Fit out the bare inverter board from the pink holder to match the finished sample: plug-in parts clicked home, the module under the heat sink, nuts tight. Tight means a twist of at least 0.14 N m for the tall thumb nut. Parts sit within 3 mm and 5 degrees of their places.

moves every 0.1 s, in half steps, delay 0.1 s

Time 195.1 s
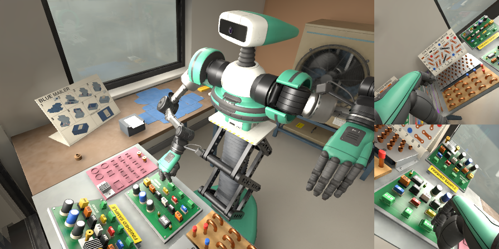C535 R481682405499600500429499430000t521544580i518546624m506544574r490540566l478539560e473645503 L582596338500600501572500569096t515512623i521394624m504394625r487393622l472396602e661595387

R502520505
R500530511
R502538518
R503540520
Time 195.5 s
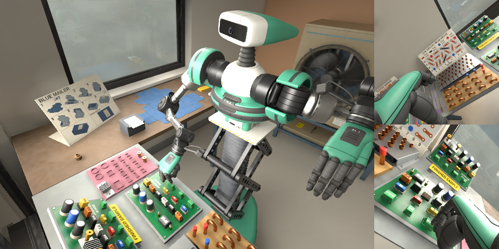C535 R481685405499600499429499430000t521544580i518545624m506544574r490540566l478539560e473646505 L582596338500600501572500569096t515512623i521394624m504394625r487393622l472396602e661595387

R503538516
R500522506i499503501
R500508500
R499494497
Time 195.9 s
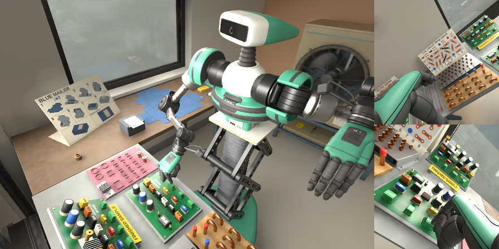C535 R482685406499600498429497430000t521544580i518547624m506544574r490540566l478539560e474646506 L582597338500600501572500569096t515512623i521394624m504394625r487393622l472396602e661595387

R495484502i499503501
R479484522
R460492545i500501500
R447500557i500499500
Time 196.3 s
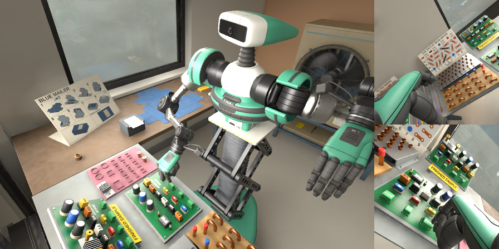C535 R480683407499600500428500430000t521544580i517549625m506544574r490540566l478539560e473645506 L582597338500600501572500569096t515512623i521394624m504394625r487393622l472396602e661595387

R447504555
R465510536
R485518516
R501530509
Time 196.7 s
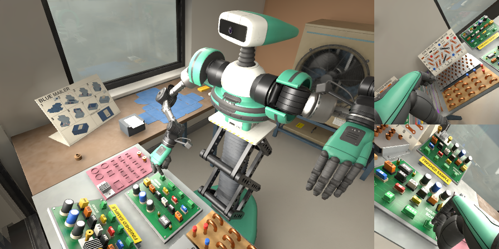C535 R470684417500600500429500430000t521544580i517548625m506544574r490540566l478539560e470639519 L582596338500600501572500569096t515512623i521394624m504394625r487393622l472396602e661595387

R504538517i500499500e504498517
R506540517e503498514
R507538515i500501500
R504524506i500502501
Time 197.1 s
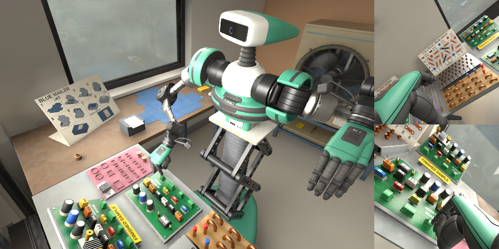C535 R470685418498600497429497430000t521544580i517547624m506544574r490540566l478539560e470638520 L583597338500600501572500569096t515512623i521394624m504394625r487393622l472396602e661595387

R503506499
R501494496
R496484494i500501500
R468480482
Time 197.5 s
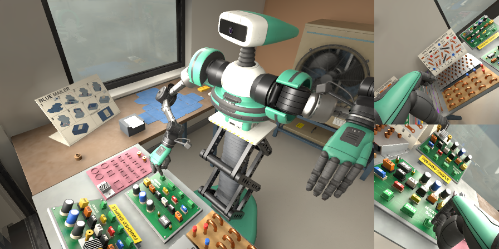C535 R470685418499600500428499430000t521544580i517548625m506544574r490540566l478539560e469639519 L582597338500600501572500569096t515512623i521394624m504394625r487393622l472396602e661595387

R439484469i499500500
R421492460i499502501
R423496460i500502501
R449500477i500501500
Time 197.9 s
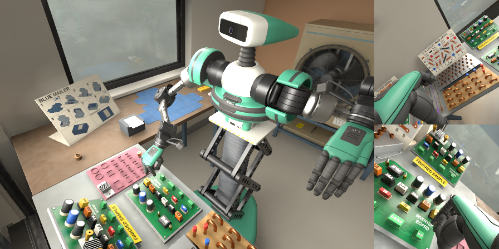C535 R461682413499600501429500430000t521544580i517547624m506544574r490540566l478539560e467638515 L582596338500600501572500569096t515512623i521394624m504394625r487393622l472396602e661595387

R480504490
R500508500
R503514503
R503526510e502500511
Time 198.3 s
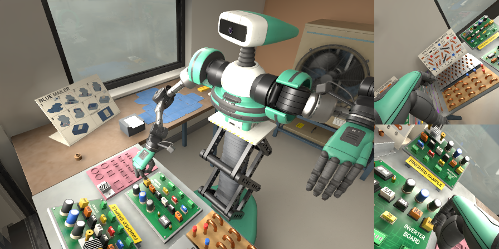C535 R454683409500600501429500430000t521544580i517548624m506544574r490540566l478539560e466638512 L582596338500600501572500569096t515512623i521394624m504394625r487393622l472396602e661595387

R503538514i499503501e503500516
R504540517
R505536515
R501522509
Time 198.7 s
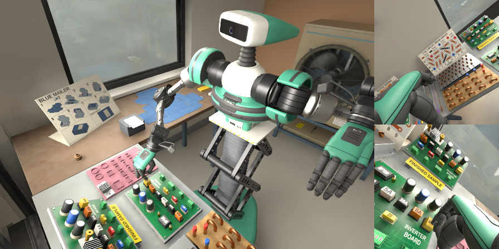C535 R454684409498600498429497430000t521544580i517547624m506544574r490540566l478539560e466637514 L583596338500600501572500569096t515512623i521394624m504394625r487393622l472396602e661595387

R499508502
R498494499
R503484493
R526484465
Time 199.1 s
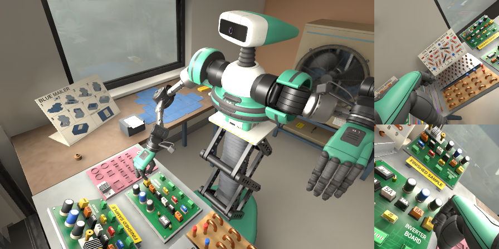C535 R454683410499600500429500430000t521544580i517549625m506544574r490540566l478539560e466637513 L582597338500600501572500569096t515512623i521394624m504394625r487393622l472396602e661595387

R551496438i501497499
R545510449
R519518477i500498500
R502530507
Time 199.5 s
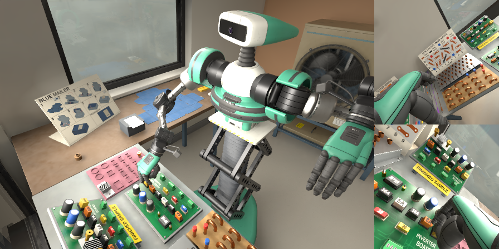C535 R461682401499600501429500430000t521544580i518548624m506544574r490540566l478539560e468641503 L582596338500600501572500569096t515512623i521394624m504394625r487393622l472396602e661595387

R500538517i499502501
R503540520i500502501
R501536515i499503501
R499522508
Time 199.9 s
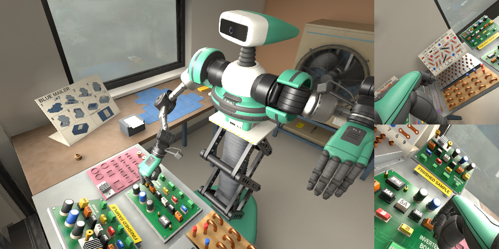C535 R461684400498600498429497430000t521544580i518546624m506544574r490540566l478539560e469642504 L583596339500600501572500569096t515512623i521394624m504394625r487393622l472396602e661595387

R497506501i499502501
R496494500
R496484500i500502501e492490493
R498482499i500501500
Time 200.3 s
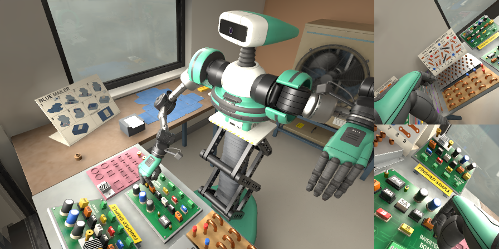C535 R461683400499600500429500430000t521544580i517548624m506544574r490540566l478539560e469642503 L582597338500600501572500569096t515512623i521394624m504394625r487393622l472396602e661595387

R502488501
R502498501
hold
Ri500502501
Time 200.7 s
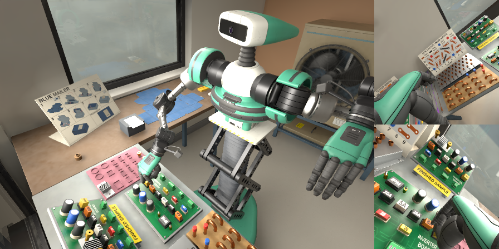C535 R461681400499600501429500430000t521544580i518546624m506544574r490540566l478539560e468640502 L582596338500600501572500569096t515512623i521394624m504394625r487393622l472396602e661595387

hold
R506500496
R530502471
R552506447
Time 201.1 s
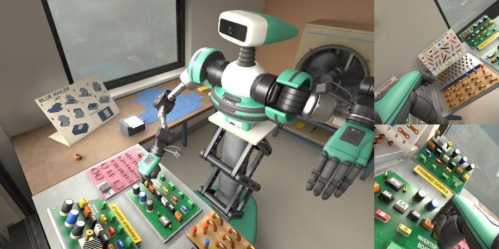C535 R461681400499600501429500430000t521544580i518548625m506544574r490540566l478539560e468640502 L582596338500600501572500569096t515512623i521394624m504394625r487393622l472396602e661595387

R544512452
R519518479
R502530505
R500538517
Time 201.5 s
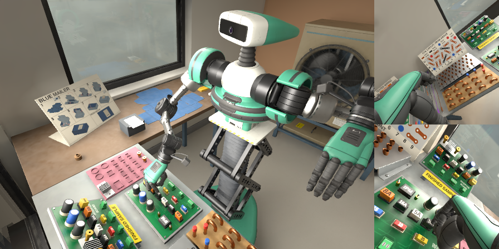C535 R469683392499600501429500430000t521544580i518547624m506544574r490540566l478539560e471643494 L582597338500600501572500569096t515512623i521394624m504394625r487393622l472396602e661595387

R501540520i499502501
R501536515
R499524508
R499508504
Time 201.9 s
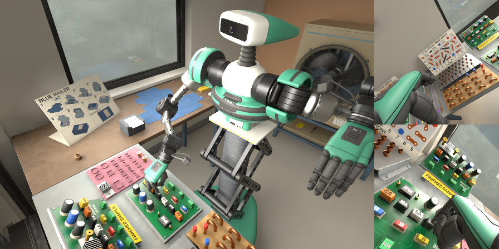C535 R469683392498600497429497430000t521544580i517548625m506544574r490540566l478539560e472644495 L583597338500600501572500569096t515512623i521394624m504394625r487393622l472396602e661595387

R497494501
R497482501e490492492
R500470500e488488493
R500470496
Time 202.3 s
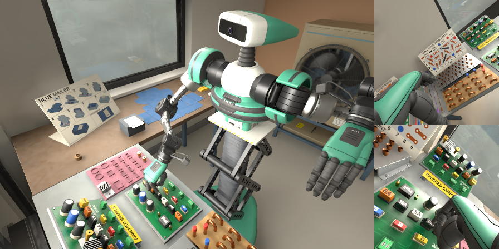C535 R468682392499600500428500430000t521544580i517548625m506544574r490540566l478539560e471643494 L582597338500600501572500569096t515512623i521394624m504394625r487393622l472396602e661595387

R489480472
R477496448
R467502434
R468502437
